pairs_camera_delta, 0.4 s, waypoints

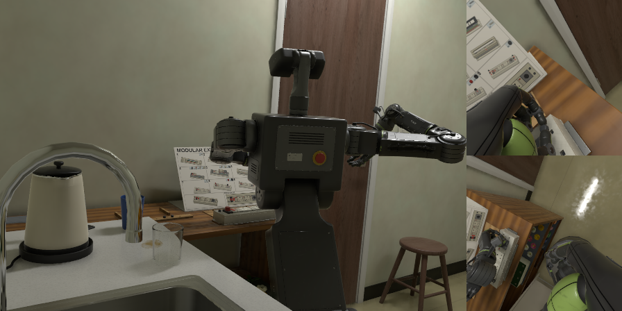R 464 -24 1827, -95 29 -9, 20 83 53, 96, tips 15 -12 123, 21 106 124, 4 106 125, -13 107 122, -28 104 102. L 190 210 2035, -7 98 17, 39 19 -90, 1, tips 18 -34 106, 19 -57 108, 7 -45 63, -10 -43 56, -22 -42 51. Base. Camera 534, 6 -99 -14

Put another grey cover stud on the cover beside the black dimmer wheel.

R: position x=-1 y=+0 z=-1 rotation rx=+0.1 ry=+0.0 rz=+0.0 thumb thumb_x=+0 thumb_y=+0 thumb_z=+0 index index_x=+0 index_y=+0 index_z=+0 middle middle_x=+0 middle_y=+0 middle_z=+0 ring ring_x=+0 ring_y=+0 ring_z=+0 little little_x=+0 little_y=+0 little_z=+0 | L: position x=-3 y=+5 z=+1 rotation rx=+0.4 ry=-0.1 rz=-0.2 grip=-1 thumb thumb_x=+1 thumb_y=-5 thumb_z=-2 index index_x=+1 index_y=+6 index_z=-3 middle middle_x=+0 middle_y=+0 middle_z=+0 ring ring_x=+0 ring_y=+0 ring_z=+0 little little_x=+1 little_y=+1 little_z=+1 | base forward=+0 left=+0 turn_left=+0.0
